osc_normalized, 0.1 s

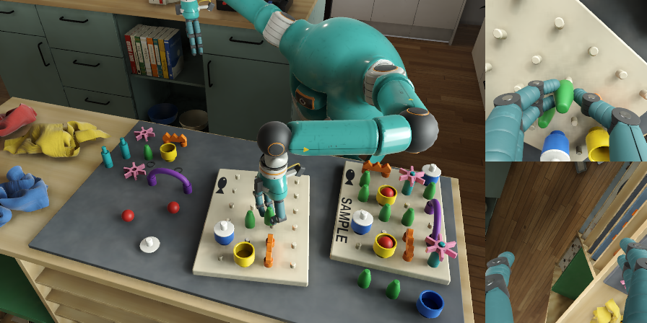R 364 -377 1057, 0 1 -100, 32 95 1, 126, tips 0 -75 146, 12 74 147, -12 74 147. L 563 328 925, -1 -2 -100, 16 99 -2, 15, tips 0 16 145, 12 -16 146, -12 -17 146. Base. Camera 985 839 1661, -42 -63 -65, -82 57 -2

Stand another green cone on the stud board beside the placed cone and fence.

[0.000, 0.000, 0.000, 0.000, 0.000, 0.000, -1.00, 0.000, 0.000, 0.000, 0.000, 0.000, 0.000, 0.000, 0.000, 0.000, -0.004, 0.011, 0.000, 0.000, 0.000, 0.000, 0.99, 0.000, 0.000, 0.000, 0.000, 0.000, 0.000, 0.000, 0.000, 0.000, 0.000, 0.000, 0.000]
